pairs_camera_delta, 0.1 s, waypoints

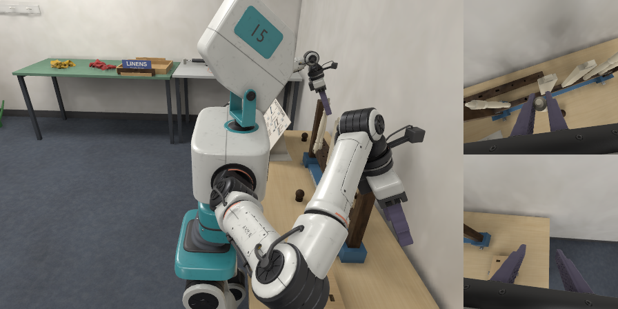R 354 153 646, 47 79 39, -9 48 -87, 65. L 453 -203 1419, 40 85 33, -21 44 -87, 22. Base. Camera 958, 3 -87 -49

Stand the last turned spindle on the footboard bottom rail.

R: position x=+1 y=+0 z=+1 rotation rx=+0.1 ry=-0.1 rz=+0.3 | L: position x=+30 y=-8 z=+39 rotation rx=+1.6 ry=-4.4 rz=-4.9 grip=-21 | base forward=+0 left=+0 turn_left=+0.0
